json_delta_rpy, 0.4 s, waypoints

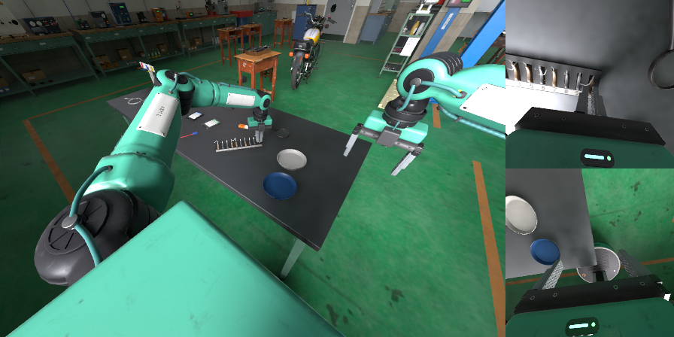R 578 10 252, 0 0 -100, 0 -100 0, 110. L 704 476 35, 0 0 -100, 76 -64 0, 7. Camera 120 52 568, 54 43 -72, 62 -78 0

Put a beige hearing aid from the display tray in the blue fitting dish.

{"right": {"position": {"x": -0.3, "y": -0.2, "z": 0.2}, "rotation": {"roll": 0.1, "pitch": -0.1, "yaw": 0.0}}, "left": {"position": {"x": -25.3, "y": -34.9, "z": 49.1}, "grip": 0.04}}
